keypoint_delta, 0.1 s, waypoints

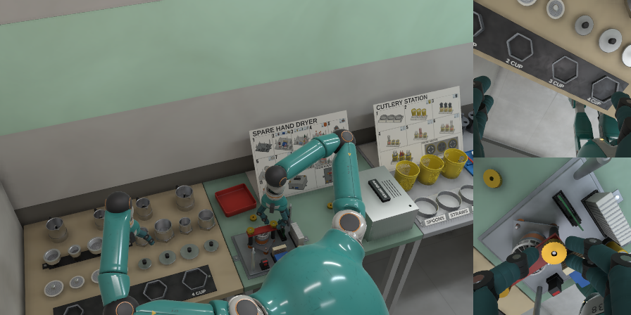R 118 1368 1146, 0 100 1, 96 0 -27, 28, tips 0 -23 145, 12 22 146, -12 22 147. L -339 1260 929, 0 100 0, 74 0 68, 126, tips 0 75 145, 12 -74 147, -12 -74 147. Base. Camera 2346, -1 68 74, 100 1 0

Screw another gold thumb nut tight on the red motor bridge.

R501500499494500476505500523t500500500i500500501m500499500 L499500500 B500500500
